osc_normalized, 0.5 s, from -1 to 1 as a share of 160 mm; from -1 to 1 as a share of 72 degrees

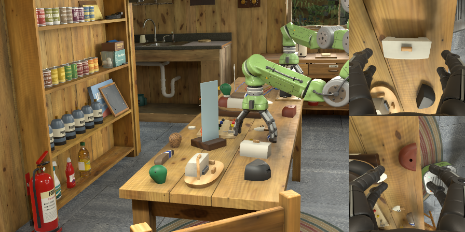R 320 -607 970, 0 0 -100, -97 26 0, 79, tips 19 -48 147, 18 48 147, -18 47 147, -18 -48 147. L 492 46 889, 0 0 -100, -94 33 0, 125, tips 18 71 147, 18 -70 146, -18 -70 146, -18 71 147. Base. Camera 508 1769 1375, 16 -96 -23, -99 -16 -4

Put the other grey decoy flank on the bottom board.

[-0.001, -0.003, -0.001, 0.000, 0.000, 0.000, -0.27, 0.000, 0.000, 0.000, 0.000, 0.000, 0.000, 0.000, 0.000, 0.000, 0.000, 0.000, 0.000, 0.009, 0.005, -0.190, -0.006, -0.003, 0.007, -0.99, 0.000, 0.000, 0.000, 0.000, 0.000, 0.000, 0.000, 0.000, 0.000, 0.000, 0.000, 0.000, 0.000, 0.000, 0.000]
